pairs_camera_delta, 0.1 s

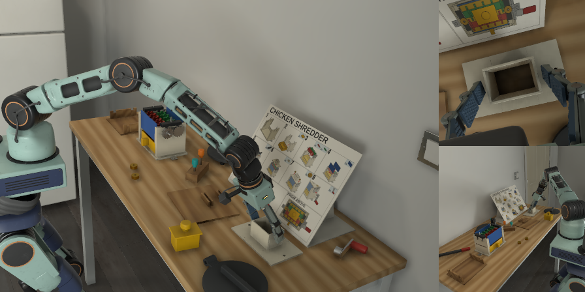R 132 228 1354, 28 75 60, 55 39 -74, 98. Base. Camera 827, 7 -90 -43

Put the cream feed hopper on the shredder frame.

position x=+0 y=+0 z=+0 grip=-40
